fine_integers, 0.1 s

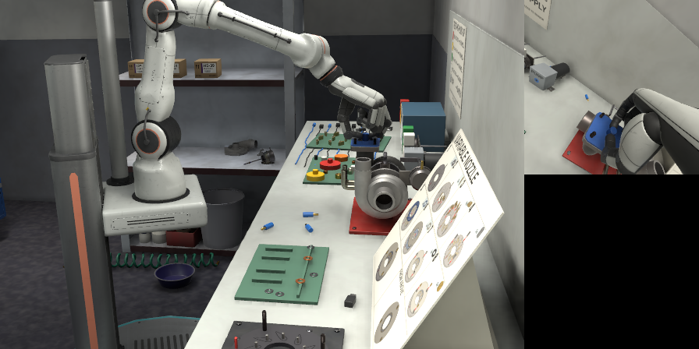R 617 -227 1009, 6 -2 -100, 93 -36 7, 3, tips 25 48 154, 26 81 156, 9 64 89, -14 61 79, -31 59 72. Base. Camera 27 -1835 1450, 17 94 -30, 98 -19 -3
61742,-22674,100871,25482,17493,688,338,2479,4815,15425,2566,8140,15638,948,6427,8906,-1414,6065,7948,-3081,5920,7244,0,0,0

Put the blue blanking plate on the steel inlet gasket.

61734,-22673,100819,25486,17490,692,275,2429,4760,15427,2564,8149,15644,950,6436,8907,-1466,6050,7942,-3020,5913,7255,4,2,0
